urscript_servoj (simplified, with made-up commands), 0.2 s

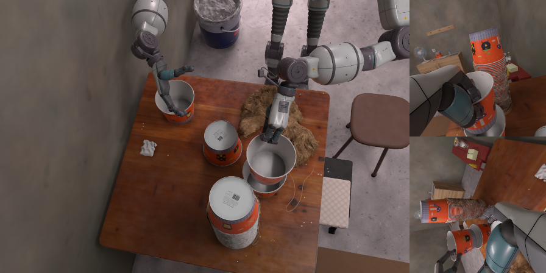R joints 29 56 -8 95 107 -51 74, 717 -371 374, 23 97 3, 70 -14 -70, 119, tips 22 -31 142, 29 147 143, 5 147 143. L joints 70 22 -63 98 13 -73 81, 816 -66 307, 29 -27 -92, -95 -20 -24, 0, tips 25 -52 149, 31 -71 151, 7 -68 147. Torso joints 526. Camera 1406 -39 1619, -38 -17 -91, -20 98 -10
right: servoj([0.5062, 0.9753, -0.1394, 1.6642, 1.8649, -0.8870, 1.2948])
right: rq_move(0)
right: set_thumb([0.022, -0.031, 0.142])
right: set_index([0.029, 0.147, 0.143])
right: set_middle([0.005, 0.147, 0.143])
left: servoj([1.2283, 0.3916, -1.0987, 1.7037, 0.2331, -1.2724, 1.4119])
left: rq_move(255)
left: set_thumb([0.025, -0.052, 0.149])
left: set_index([0.031, -0.071, 0.151])
left: set_middle([0.007, -0.068, 0.147])
set_torso([0.526])

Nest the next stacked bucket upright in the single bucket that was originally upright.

right: servoj([0.5061, 0.9749, -0.1391, 1.6635, 1.8652, -0.8873, 1.2939])
right: set_thumb([0.021, -0.031, 0.142])
right: set_index([0.030, 0.147, 0.142])
right: set_middle([0.006, 0.148, 0.143])
left: servoj([1.2192, 0.3801, -1.1060, 1.6852, 0.2149, -1.2617, 1.4139])
left: set_thumb([0.025, -0.064, 0.144])
left: set_index([0.030, -0.063, 0.148])
left: set_middle([0.007, -0.063, 0.144])
